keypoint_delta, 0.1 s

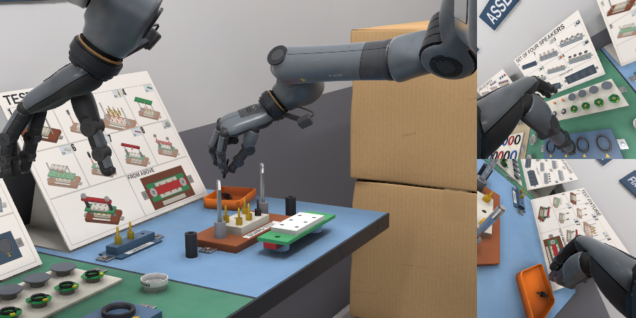R -29 332 1531, -27 93 26, -94 -21 -25, 2, tips 17 37 124, 24 55 125, 6 57 125, -14 43 56. L -227 203 962, 0 100 0, 98 0 -22, 96, tips 17 13 122, 29 -106 123, 6 -107 125, -18 -107 121. Camera 419, -1 20 98, 100 3 0

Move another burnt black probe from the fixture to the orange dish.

R500525522489494510498495512t500510497i500495498m500494497r500500500 L500500500500500500499501500
